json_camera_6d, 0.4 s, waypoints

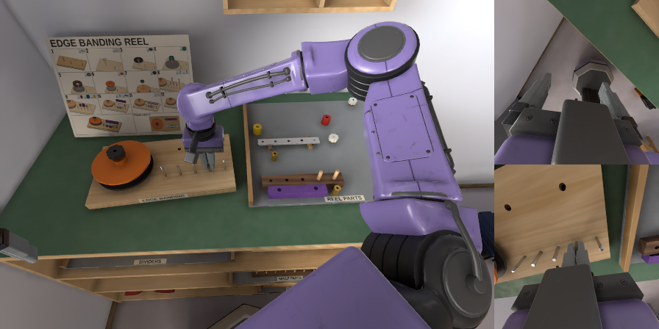R -106 -3 659, 0 61 79, 100 -3 2, 7. L -433 181 404, 0 61 79, 85 -41 32, 94. Base. Head -31 52. Camera 1381, 0 -61 -79
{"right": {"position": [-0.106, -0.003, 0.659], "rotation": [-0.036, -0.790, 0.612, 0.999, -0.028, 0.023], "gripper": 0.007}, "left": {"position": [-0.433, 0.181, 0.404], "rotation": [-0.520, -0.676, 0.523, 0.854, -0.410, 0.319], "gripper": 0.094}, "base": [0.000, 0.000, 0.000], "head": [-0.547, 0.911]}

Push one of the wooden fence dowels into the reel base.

{"right": {"position": [-0.106, -0.003, 0.659], "rotation": [-0.023, -0.789, 0.614, 1.000, -0.019, 0.014], "gripper": 0.021}, "left": {"position": [-0.433, 0.181, 0.405], "rotation": [-0.519, -0.676, 0.523, 0.855, -0.410, 0.319], "gripper": 0.094}, "base": [0.000, 0.000, -0.001], "head": [-0.549, 0.910]}
